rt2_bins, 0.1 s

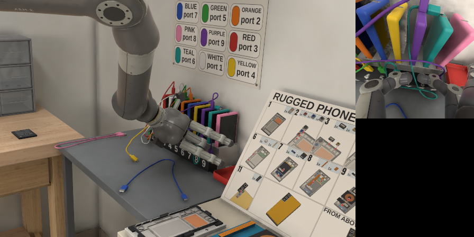R 712 -239 52, 75 -29 -60, -28 -95 10, 10, tips 0 -18 157, 30 124 157, 0 16 160, -30 122 159. Base. Camera -263 -810 473, 80 53 -29, 56 -83 4

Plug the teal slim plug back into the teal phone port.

0 128 128 128 128 128 128 236 128 128 128 128 128 128 128 128 128 128 128 128 128 128 128
